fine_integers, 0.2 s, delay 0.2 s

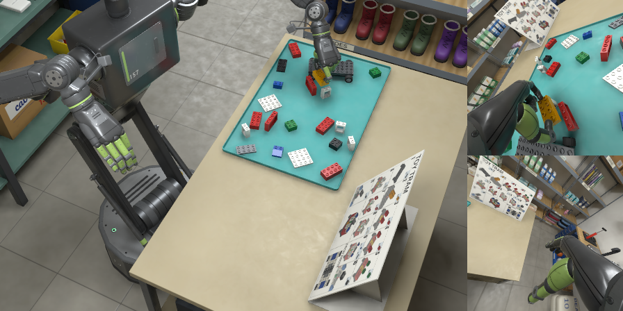R 368 -325 1262, 0 0 -100, 100 0 0, 96, tips 15 -12 123, 21 106 124, 4 106 125, -13 107 122, -28 104 102. L 388 512 898, -1 0 -100, -89 46 1, 29, tips 16 -17 108, 16 -78 108, 6 -44 63, -10 -41 57, -21 -40 52. Base. Camera 1169 -771 2323, -43 45 -78, 75 66 -3
36808,-32518,126239,-22224,-22186,-6,9600,1494,-1202,12307,2112,10563,12425,394,10632,12533,-1255,10667,12163,-2815,10435,10223,38762,51235,89768,16210,-26824,-81,2924,1627,-1687,10767,1574,-7822,10822,617,-4398,6308,-1013,-4097,5707,-2141,-4012,5205,0,0,0

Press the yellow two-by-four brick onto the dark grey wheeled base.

36816,-32485,126246,-22214,-22176,-11,9600,1492,-1200,12307,2112,10562,12425,393,10631,12533,-1256,10666,12164,-2816,10434,10224,36806,59622,89560,10510,-29603,-40,1463,1626,-2579,10470,1782,-6709,10525,617,-4501,6236,-1004,-4361,5543,-2138,-4104,5106,-5,19,1
